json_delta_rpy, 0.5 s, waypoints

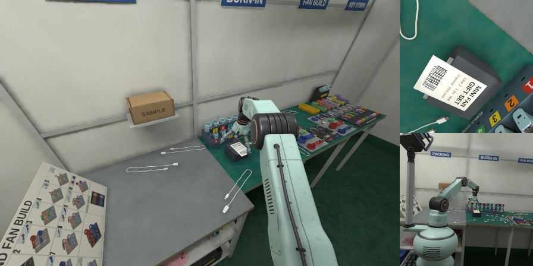R 567 -349 146, 9 1 -100, 99 8 9, 142, tips 0 -92 141, 79 46 141, -79 46 141. Base. Camera 50 168 731, 71 -38 -59, -47 -88 0

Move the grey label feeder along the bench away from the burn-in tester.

{"arm": {"position": {"x": 0.1, "y": 1.0, "z": 0.3}, "rotation": {"roll": -0.1, "pitch": 0.0, "yaw": 0.0}, "thumb": {"thumb_x": 0.0, "thumb_y": 0.1, "thumb_z": 0.0}, "index": {"index_x": 0.3, "index_y": 0.1, "index_z": -0.2}, "middle": {"middle_x": -0.3, "middle_y": 0.1, "middle_z": -0.2}}, "base": {"forward": -15.5, "left": -51.2, "turn_left": -0.1}}
